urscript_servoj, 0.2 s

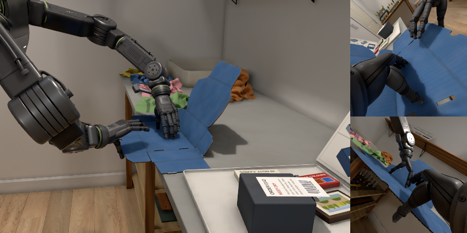R joints 46 46 -108 115 -61 -57 115, 419 -49 15, 61 36 -71, 61 35 71, 81, tips 14 -15 101, 18 89 104, 3 89 106, -11 90 102, -23 88 86. L joints 77 28 -108 79 115 -33 -51, 524 36 12, 1 -3 -100, -14 99 -3, 81, tips 12 12 102, 18 -90 104, 2 -91 105, -11 -90 102, -24 -88 86. Torso joints 726. Base. Camera 324 -1046 390, 21 94 -28, 98 -21 3
servoj([0.8046, 0.7942, -1.8876, 1.9997, -1.0661, -0.9961, 2.0146]) # right
rq_move(0) # right
set_thumb([0.014, -0.015, 0.101]) # right
set_index([0.018, 0.089, 0.104]) # right
set_middle([0.003, 0.089, 0.106]) # right
set_ring([-0.011, 0.090, 0.102]) # right
set_little([-0.023, 0.088, 0.086]) # right
servoj([1.3465, 0.4964, -1.8874, 1.3726, 2.0108, -0.5730, -0.8863]) # left
rq_move(0) # left
set_thumb([0.012, 0.012, 0.102]) # left
set_index([0.018, -0.090, 0.104]) # left
set_middle([0.002, -0.091, 0.105]) # left
set_ring([-0.011, -0.090, 0.102]) # left
set_little([-0.024, -0.088, 0.086]) # left
set_torso([0.726])
set_base([0.000, 0.000, 0.0000])

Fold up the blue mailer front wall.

servoj([0.8895, 0.8220, -1.8846, 2.0883, -0.9171, -0.9766, 1.9216]) # right
rq_move(7) # right
set_thumb([0.013, -0.011, 0.103]) # right
set_index([0.018, 0.088, 0.104]) # right
servoj([1.3107, 0.4847, -1.8762, 1.3379, 2.0248, -0.5739, -0.9226]) # left
set_thumb([0.014, 0.006, 0.104]) # left
set_middle([0.002, -0.094, 0.106]) # left
set_little([-0.023, -0.087, 0.086]) # left
set_base([0.000, 0.000, 0.0002])
